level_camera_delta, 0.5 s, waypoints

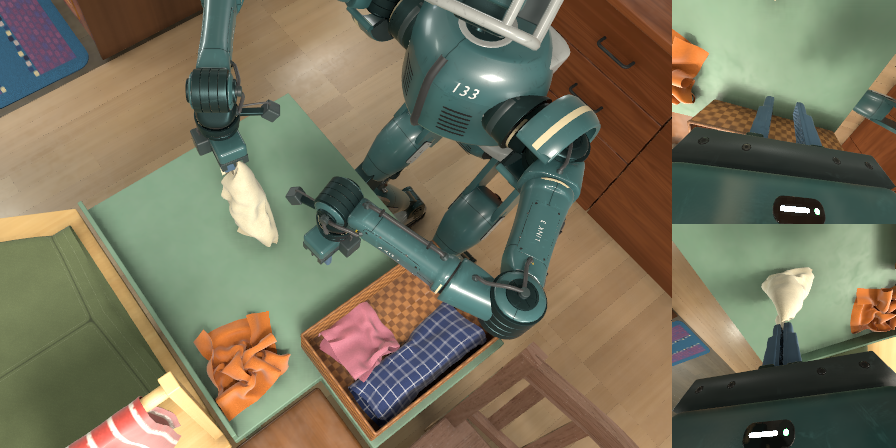R -147 990 570, 0 100 0, 45 0 -89, 2. L 43 1102 453, 0 100 1, 73 -1 68, 29. Base. Camera 1212, 4 91 42, 100 -4 0

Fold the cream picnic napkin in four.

R535547532500500500498 L500500500500500500500
